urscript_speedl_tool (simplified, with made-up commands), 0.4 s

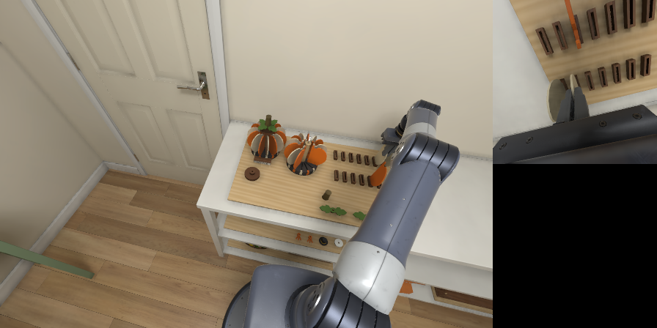R 583 657 571, 3 100 9, -97 1 23, 3. Base. Camera 1589, 0 79 61, 100 0 0

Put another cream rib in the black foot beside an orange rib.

speedl(in_tool([-0.005, 0.000, -0.057, 0.00, 0.00, 0.00]), a=5)
rq_move(254)
set_base([0.000, 0.000, 0.000])
